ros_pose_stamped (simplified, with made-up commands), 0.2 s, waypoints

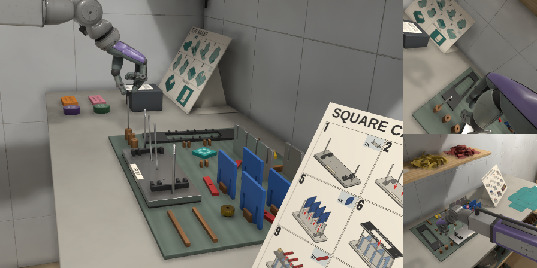R 745 41 963, 2 0 -100, 100 5 2, 12, tips 14 28 122, 17 58 121, 4 52 121, -9 31 78, -19 32 70. Base. Camera 388 -1070 1229, 43 84 -32, 90 -44 4
pose: {position: {x: 0.7449, y: 0.0415, z: 0.9631}, orientation: {x: 0.691, y: 0.723, z: 0.007, w: 0.010}}
gripper: {position: 0.0122}
thumb: {thumb_x: 0.0136, thumb_y: 0.0277, thumb_z: 0.1222}
index: {index_x: 0.0167, index_y: 0.0581, index_z: 0.1213}
middle: {middle_x: 0.0041, middle_y: 0.0517, middle_z: 0.1205}
ring: {ring_x: -0.0086, ring_y: 0.0312, ring_z: 0.0784}
little: {little_x: -0.0185, little_y: 0.0325, little_z: 0.0705}
base: {forward: 0.0000, left: 0.0000, turn_left: 0.000}

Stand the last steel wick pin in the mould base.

pose: {position: {x: 0.7473, y: 0.0757, z: 0.9571}, orientation: {x: 0.689, y: 0.725, z: 0.003, w: 0.004}}
gripper: {position: 0.0119}
thumb: {thumb_x: 0.0135, thumb_y: 0.0285, thumb_z: 0.1218}
index: {index_x: 0.0166, index_y: 0.0587, index_z: 0.1214}
middle: {middle_x: 0.0041, middle_y: 0.0518, middle_z: 0.1206}
ring: {ring_x: -0.0087, ring_y: 0.0307, ring_z: 0.0781}
little: {little_x: -0.0182, little_y: 0.0327, little_z: 0.0711}
